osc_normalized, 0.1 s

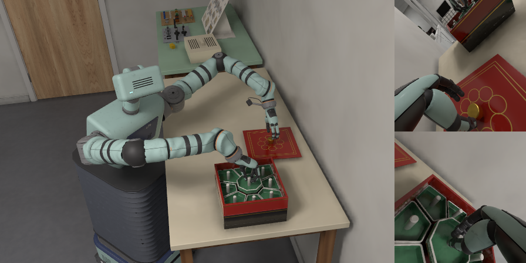R 664 43 924, 0 -1 -100, 88 48 0, 3, tips 13 30 105, 18 44 106, 3 49 106. L 551 403 863, 0 0 -100, -83 56 0, 42, tips 12 -12 105, 18 -67 105, 4 -67 106. Base. Camera 1264 -902 1924, -54 62 -57, 78 62 -7

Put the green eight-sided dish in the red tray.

[0.000, 0.001, -0.029, 0.002, -0.005, 0.006, 1.00, 0.000, 0.000, 0.000, 0.000, 0.000, 0.000, 0.000, 0.000, 0.000, 0.000, 0.000, 0.000, 0.000, 0.000, 0.000, -0.04, 0.000, 0.000, 0.000, 0.000, 0.000, 0.000, 0.000, 0.000, 0.000, 0.000, 0.000, 0.000]
